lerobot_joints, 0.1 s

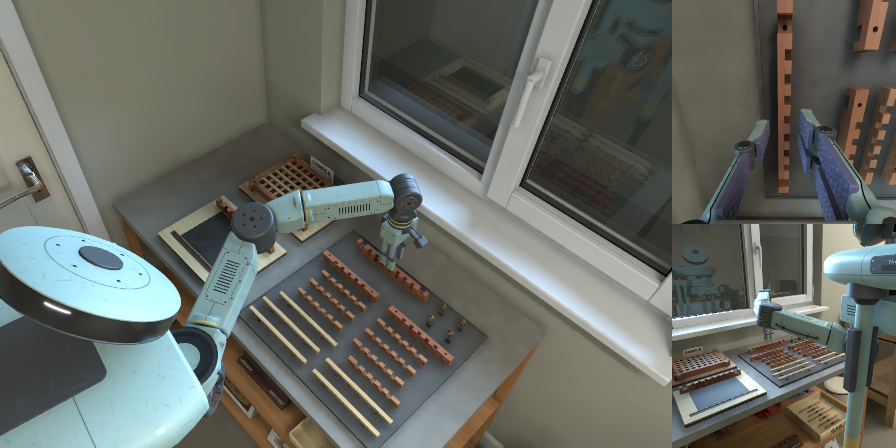R joints -44 103 91 69 78 94 56, 843 94 81, 0 0 -100, -99 -14 0, 32. Torso joints 619. Base. Camera 141 -542 1250, 41 52 -75, 81 -58 4
{"j1.pos": -43.9, "j2.pos": 102.8, "j3.pos": 90.9, "j4.pos": 69.2, "j5.pos": 77.9, "j6.pos": 93.6, "j7.pos": 56.2, "grip.pos": 27, "t1.pos": 618.7, "forward.pos": 0.0, "left.pos": 0.0, "turn_left.pos": 0.0}

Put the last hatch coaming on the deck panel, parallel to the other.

{"j1.pos": -44.0, "j2.pos": 101.9, "j3.pos": 91.4, "j4.pos": 69.7, "j5.pos": 78.5, "j6.pos": 92.7, "j7.pos": 55.9, "grip.pos": 27, "t1.pos": 618.7, "forward.pos": -0.3, "left.pos": 0.1, "turn_left.pos": 0.0}
